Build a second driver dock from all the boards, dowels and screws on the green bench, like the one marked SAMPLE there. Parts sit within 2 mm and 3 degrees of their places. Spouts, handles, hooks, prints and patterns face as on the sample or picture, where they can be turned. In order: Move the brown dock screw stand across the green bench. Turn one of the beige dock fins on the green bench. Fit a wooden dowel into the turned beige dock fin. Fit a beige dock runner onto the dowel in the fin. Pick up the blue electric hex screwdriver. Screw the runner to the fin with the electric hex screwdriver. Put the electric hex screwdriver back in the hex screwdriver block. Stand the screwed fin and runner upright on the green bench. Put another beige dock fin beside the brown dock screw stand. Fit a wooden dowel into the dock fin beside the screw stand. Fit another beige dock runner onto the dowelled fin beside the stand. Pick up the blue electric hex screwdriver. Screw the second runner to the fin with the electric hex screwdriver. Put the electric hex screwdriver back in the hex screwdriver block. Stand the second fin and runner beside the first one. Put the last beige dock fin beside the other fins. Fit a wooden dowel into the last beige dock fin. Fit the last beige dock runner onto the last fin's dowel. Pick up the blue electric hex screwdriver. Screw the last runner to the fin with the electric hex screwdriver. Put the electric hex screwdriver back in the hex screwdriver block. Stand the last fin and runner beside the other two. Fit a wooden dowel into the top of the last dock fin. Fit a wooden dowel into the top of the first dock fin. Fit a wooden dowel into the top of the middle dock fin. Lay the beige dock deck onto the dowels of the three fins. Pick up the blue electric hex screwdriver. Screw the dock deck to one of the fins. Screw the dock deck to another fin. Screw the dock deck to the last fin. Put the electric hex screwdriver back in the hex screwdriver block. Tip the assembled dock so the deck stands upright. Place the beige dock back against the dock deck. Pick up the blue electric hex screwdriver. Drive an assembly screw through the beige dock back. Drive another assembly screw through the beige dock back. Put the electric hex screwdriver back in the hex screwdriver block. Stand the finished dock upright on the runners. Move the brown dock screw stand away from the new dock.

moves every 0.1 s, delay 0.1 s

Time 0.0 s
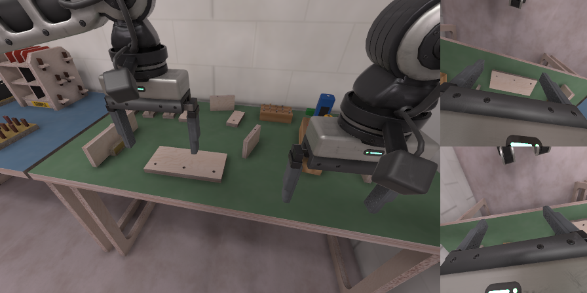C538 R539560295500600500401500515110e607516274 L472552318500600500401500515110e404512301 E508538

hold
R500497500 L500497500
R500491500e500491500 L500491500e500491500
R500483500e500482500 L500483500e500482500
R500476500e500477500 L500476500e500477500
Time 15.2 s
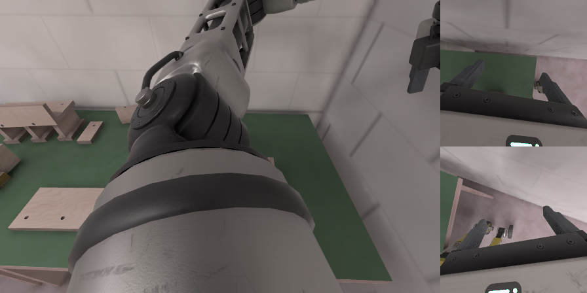C545 R583562181532593518550500414110e535524107 L590545320537593494483500401110e507511357 E580545

L495505516496490500500
L494507523495485500500
L492508527494482500500
L492508528493482500500
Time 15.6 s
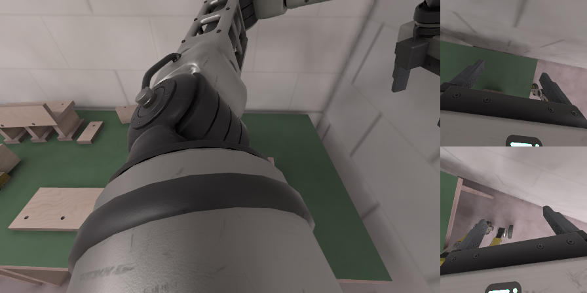C545 R583562181532593518550500414110e535524107 L588547328538592495500494400110e502516359 E580545

L491509529493482500500
L490509530494481500500
L488510530494481500500
L488510529494481500500
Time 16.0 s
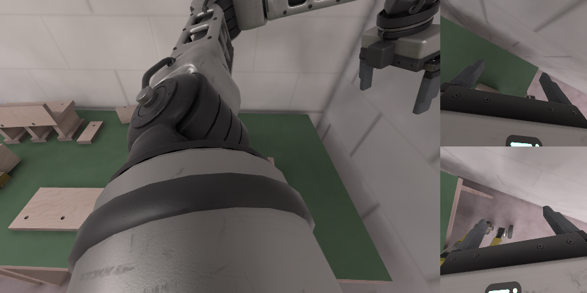C545 R583562181532593519550500414110e535524107 L583551340539592496527484405110e494521361 E580545

L487511529494481501500
L486511529494481501500
L485512530494482500500
L484512530494482500500
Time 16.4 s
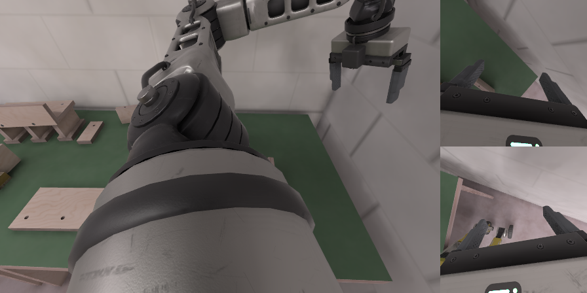C545 R583562181532593519550500414110e535524107 L578555353540592499552476418110e486527361 E580545

L483513529494481501500
L482513529495481501500
L481514529495481501500
L480514529494481501500
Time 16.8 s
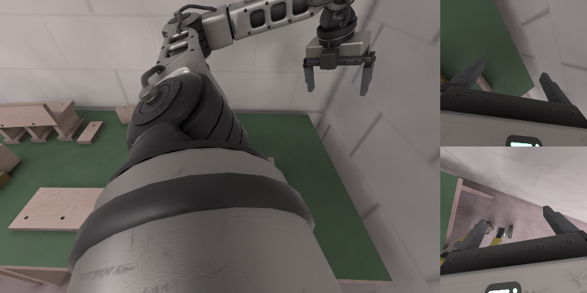C545 R583562181532593519550500414110e535524107 L570561365539592502573470438110e479531360 E580545

L480514528494481501500e485512496
L479515528494481501500e486513496
L477515527495482501500
L476516527495482501500
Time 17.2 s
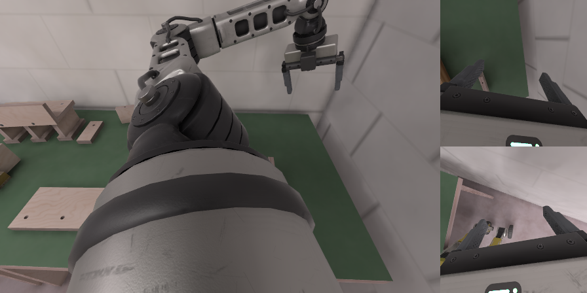C545 R583562181532593519550500414110e535524107 L561567377537593504587467464110e472536359 E580545

L475517526495481501500
L475517526495481501500
L474517525495481501500
L473517524495481502500
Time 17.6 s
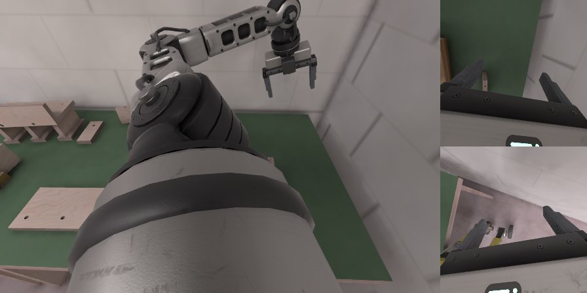C545 R583562182532593519550500414110e535524107 L551574388534594506594466492110e467539357 E580545

L471518524495481502500e490509495
L471518524495481502500e491509495
L470518522495481502500e491508495
L469518521495481502500
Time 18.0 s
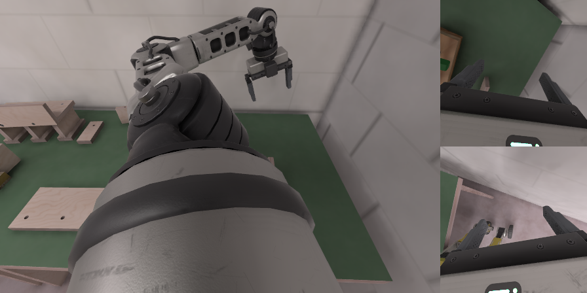C545 R583562181532593518550500414110e535524107 L538582399530595508593469521110e462542354 E580545

L468519520495481502500
L468519520495481502500
L467520518496481502500
L466520517496481502500e493506495
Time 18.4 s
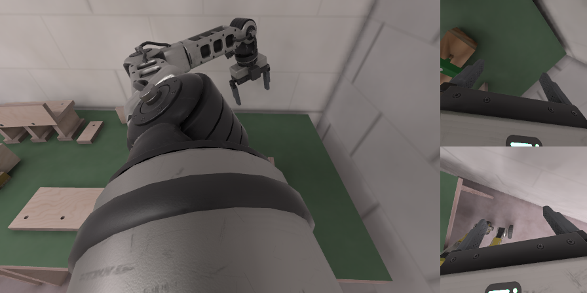C545 R583562181532593519550500414110e535524107 L525590407525597508584474548110e459544352 E580545

L465520516496481503500e495506496
L466519515496481503500e496504497
L465520514496481503500e496502498
L464519513495481503500e498503498
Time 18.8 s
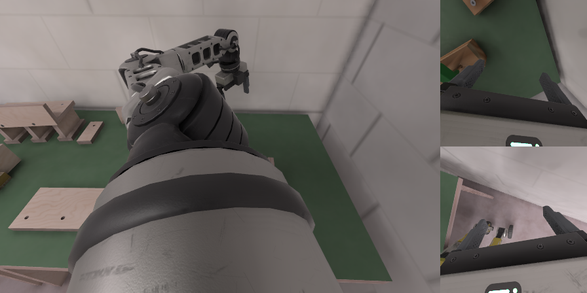C545 R583562182532593518550500414110e535524107 L510599414519598509568481571110e457546351 E580545

L463519512496481503500
L463520511496481504500
L462520509496481504500
L463519508496482504500
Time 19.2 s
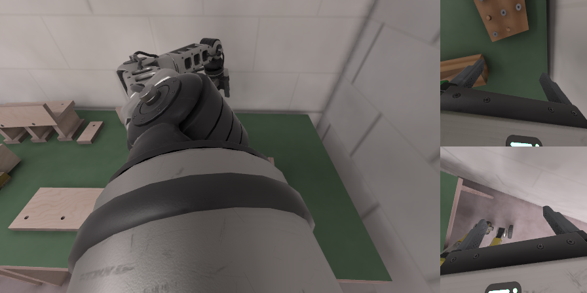C545 R583562181532593519550500414110e535524107 L494607419512599506546489588110e456546351 E580545

L462519506496482504500
L463519506497481504500e504505501
L464518505497482505500e507506502
L466517503497483504500
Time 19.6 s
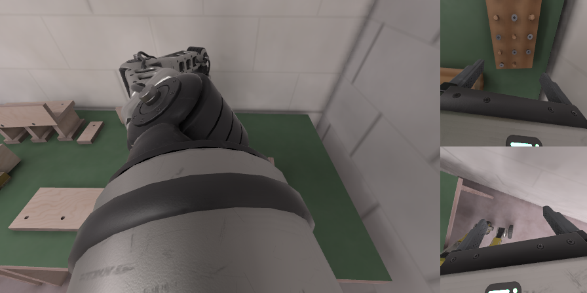C545 R583562182532593519550500414110e535524107 L478615421505600503520496598110e458548351 E580545

L474512502498487503500
L483508501498492502500
L492504501
L498501501500499501500
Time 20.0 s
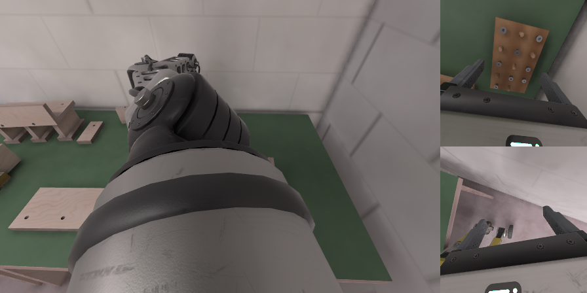C545 R583562181532593519550500414110e535524107 L468620422501600500504500600110e461549352 E580545

hold
hold
L500504500
L500508499
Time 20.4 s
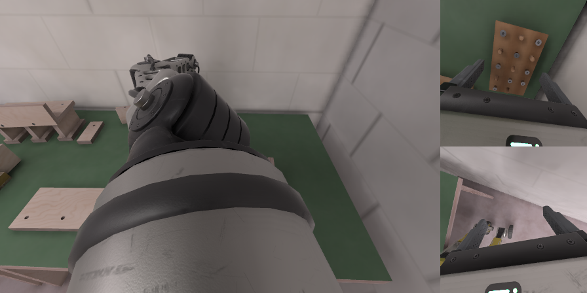C545 R583562181532593518550500414110e535524107 L468620422500600500503500600110e461549352 E580545

L501514500
L501519500
L501520500e512515500
L500518500e512516499
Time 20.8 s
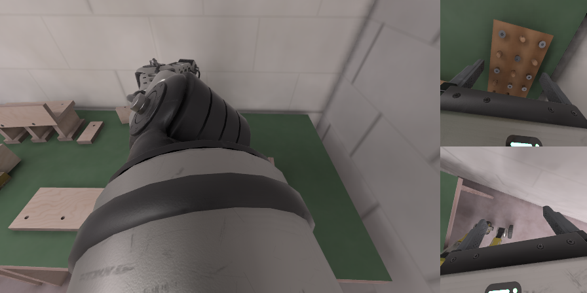C545 R583562181532593518550500414110e535524107 L468628422500600500503500600110e465553353 E580545

L500513499e510511500
L500507500e507506500
hold
L500501500
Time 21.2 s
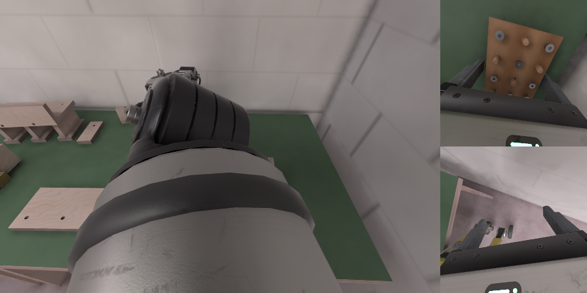C545 R583562182532593518550500414110e535524107 L468631422500600500503500600110e468556353 E580545

hold
hold
L500500500500500500460
L500500500500500500460
L500500500500500500460
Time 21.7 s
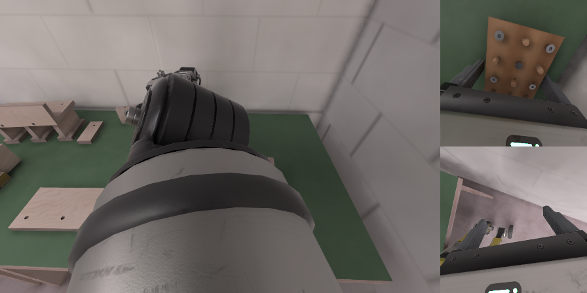C545 R583562181532593518550500414110e535524107 L468631422500600500503500600089e468556353 E580545

L500500500500500500490
L500500500500500500490
L500500500500500500490
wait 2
L500498500
L500495500
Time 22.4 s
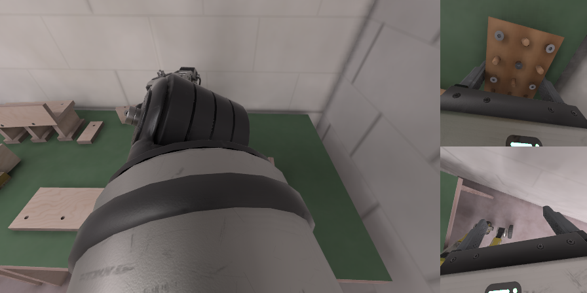C545 R583562181532593518550500414110e535524107 L468631422500600500503500600090e468556353 E580545

L501489500500501500500
L503481500501503500500e488498497
L506478501501507500500
L509479501502511500500
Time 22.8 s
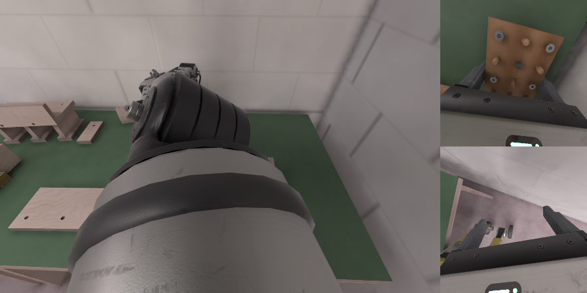C545 R583562181532593518550500414110e535524107 L469626422500600501508499600090e464555351 E580545

L513482501502515500500
L516485500503517500500
L517487501503519499500
L517488501503520500500
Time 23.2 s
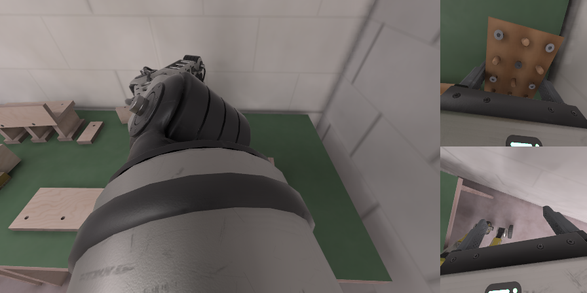C545 R583563181532593518550500414110e535524107 L476620422501600505532496595090e460553350 E580545

L517488500503519500500
L518488500503519500500
L517490499503519500500
L518489499503520501500
